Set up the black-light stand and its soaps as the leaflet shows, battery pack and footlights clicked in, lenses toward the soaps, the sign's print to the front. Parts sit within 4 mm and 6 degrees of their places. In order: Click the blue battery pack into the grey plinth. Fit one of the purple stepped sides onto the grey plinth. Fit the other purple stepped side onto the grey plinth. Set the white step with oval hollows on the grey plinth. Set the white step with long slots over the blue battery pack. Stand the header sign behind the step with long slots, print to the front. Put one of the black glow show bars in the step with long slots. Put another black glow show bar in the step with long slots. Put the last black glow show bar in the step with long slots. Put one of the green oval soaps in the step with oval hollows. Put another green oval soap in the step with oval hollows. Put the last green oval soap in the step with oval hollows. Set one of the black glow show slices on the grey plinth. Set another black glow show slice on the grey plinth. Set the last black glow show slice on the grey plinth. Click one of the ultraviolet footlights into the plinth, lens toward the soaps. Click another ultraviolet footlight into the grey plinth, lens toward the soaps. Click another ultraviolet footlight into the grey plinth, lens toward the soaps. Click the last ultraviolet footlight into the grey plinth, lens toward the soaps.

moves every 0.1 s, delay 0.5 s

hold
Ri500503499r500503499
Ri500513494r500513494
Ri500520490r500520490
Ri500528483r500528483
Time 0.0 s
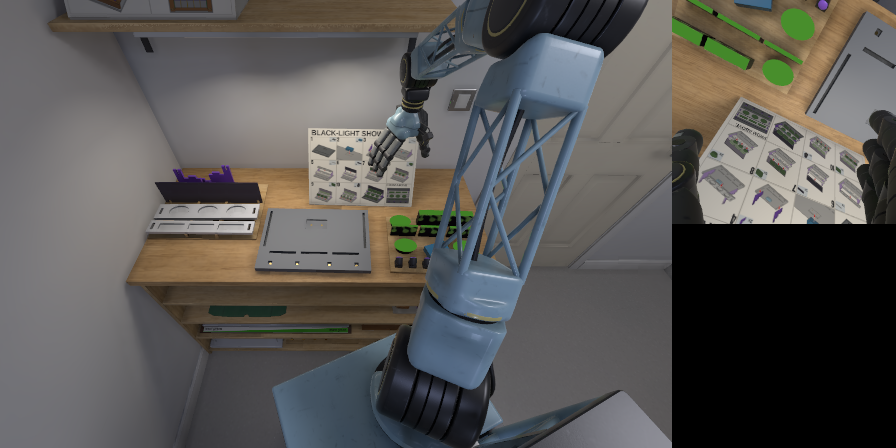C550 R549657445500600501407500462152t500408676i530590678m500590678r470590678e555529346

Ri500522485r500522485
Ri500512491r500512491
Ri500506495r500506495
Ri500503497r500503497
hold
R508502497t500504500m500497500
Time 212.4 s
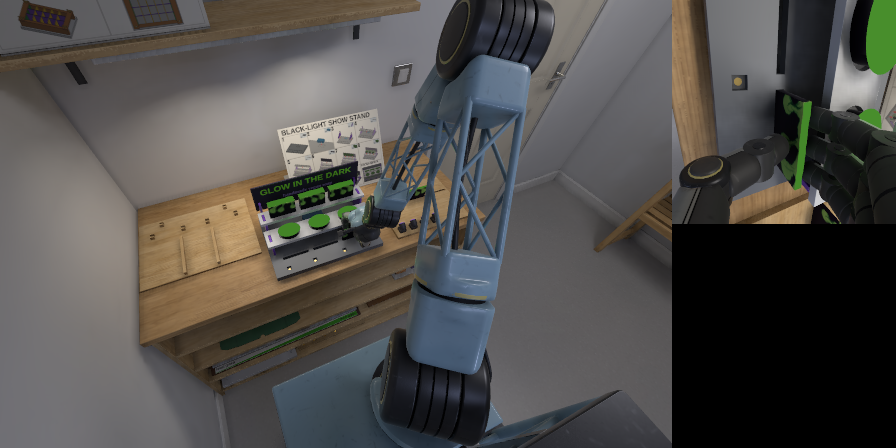C550 R514716418483587546467451581012t500493673i530529678m500529678r470528678e549544365

R521473516
R536481528
R545490537498500500500
R549496540496501499500
R548499540496501499500
R549500540497501499500
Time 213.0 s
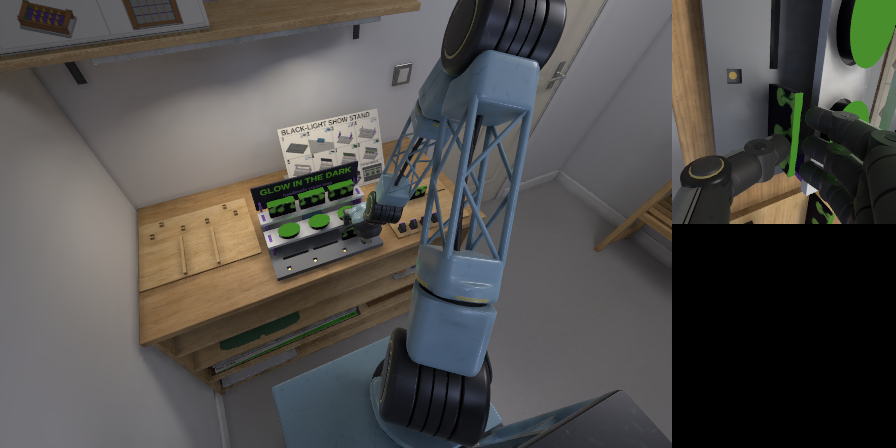C550 R516710419483587546467451581011t500494673i530529678m500528678r470528678e550539360

R550499540498501499500
R549499540498500499500
R548500539497501499500
R548500539497501499500
R545501537e518523509
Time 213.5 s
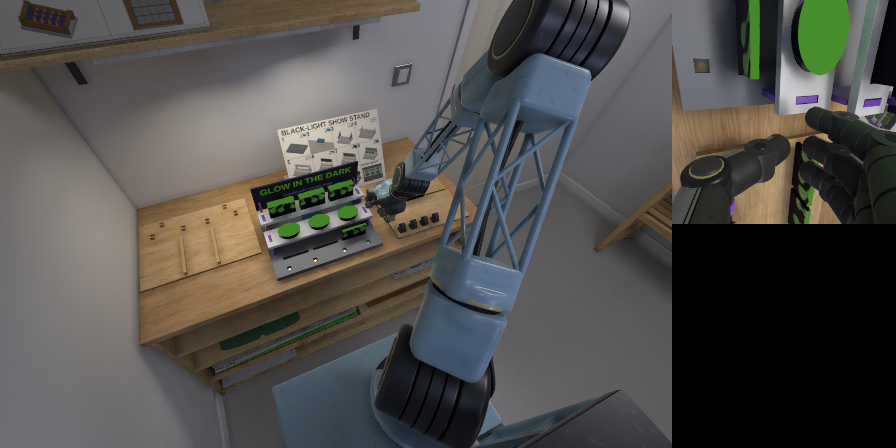C550 R539705437484590542467455583011t500494673i530529678m500528678r470528678e567541356

R540503532e517523509
R528507523e514520508
R516510514e509516507
R507508506e504509504
Re500502501
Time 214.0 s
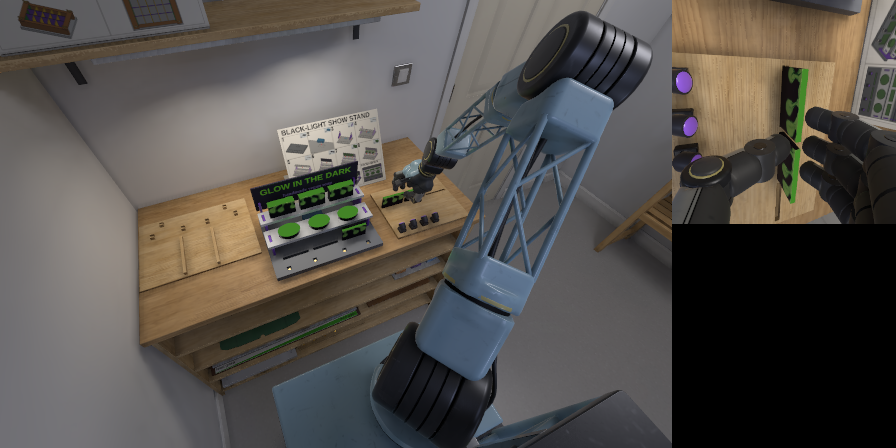C550 R566705458486592536467461586011t500494673i530529678m500528678r470528678e582553359

hold
hold
hold
hold
hold
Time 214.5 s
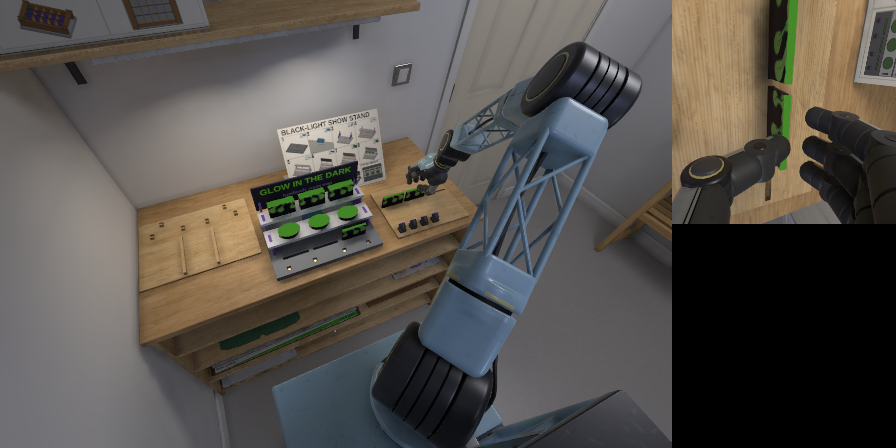C550 R580708469486592536467461586011t500494673i530529678m500528678r470528678e589562363

R499508500500501500500
R499517499
R500520500
R500517500
R499510499
hold
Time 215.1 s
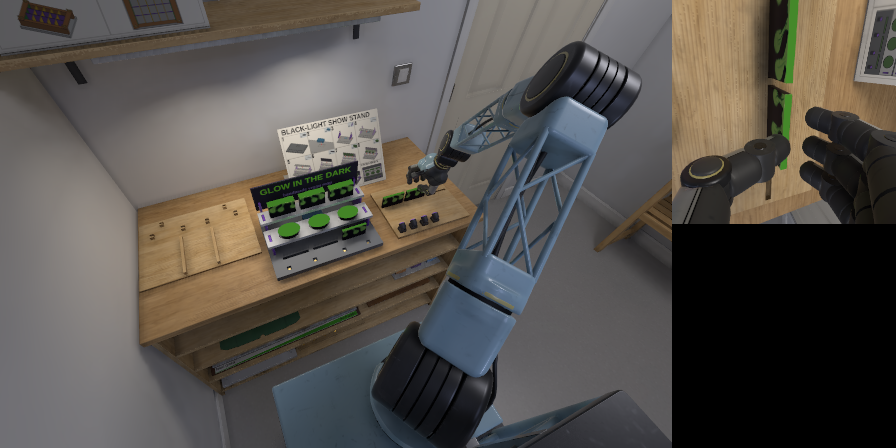C550 R580708469486592536467461586011t500494673i530529678m500528678r470528678e589562363

R500499500
hold
Rt500511492i500496500m500496500r500496500
hold
Rr500497500
